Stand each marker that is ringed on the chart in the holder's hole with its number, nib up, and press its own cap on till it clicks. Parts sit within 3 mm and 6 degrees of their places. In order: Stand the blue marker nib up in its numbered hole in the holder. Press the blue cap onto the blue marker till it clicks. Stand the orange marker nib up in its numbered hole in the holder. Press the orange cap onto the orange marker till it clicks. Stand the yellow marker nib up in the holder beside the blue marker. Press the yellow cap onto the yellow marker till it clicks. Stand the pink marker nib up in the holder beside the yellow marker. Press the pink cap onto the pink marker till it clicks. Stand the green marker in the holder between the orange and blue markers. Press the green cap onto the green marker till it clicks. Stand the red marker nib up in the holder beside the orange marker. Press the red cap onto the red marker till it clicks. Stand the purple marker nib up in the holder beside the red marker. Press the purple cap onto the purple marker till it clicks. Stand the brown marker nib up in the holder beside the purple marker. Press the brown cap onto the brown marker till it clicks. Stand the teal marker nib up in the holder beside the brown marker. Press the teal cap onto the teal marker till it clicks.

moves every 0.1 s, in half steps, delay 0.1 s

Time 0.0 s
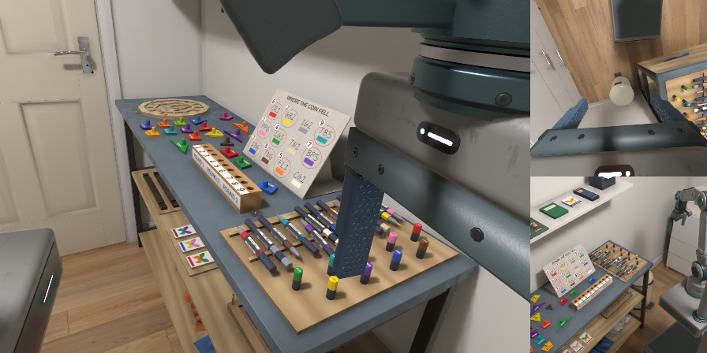C526 R521542282500600501468499595110e442447295

hold
B505500500
B518500501
B534500503
B545500504
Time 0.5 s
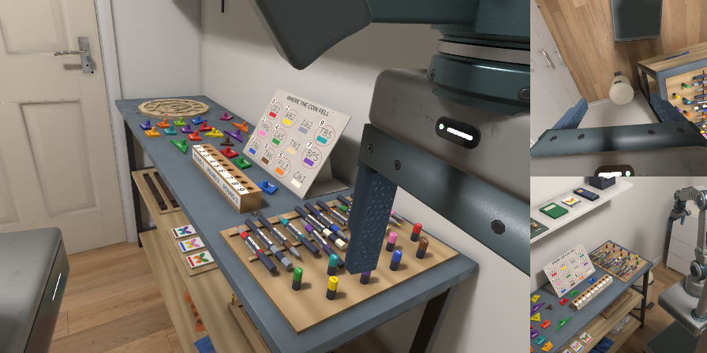C526 R528541285500600501467499595110e449447298

B549500505
B546500505
B535500504
B519500502
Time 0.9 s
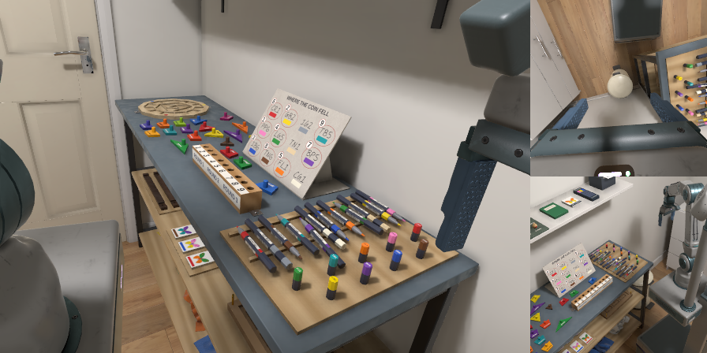C526 R547542293499600501466499594110e467447304

hold
hold
hold
hold
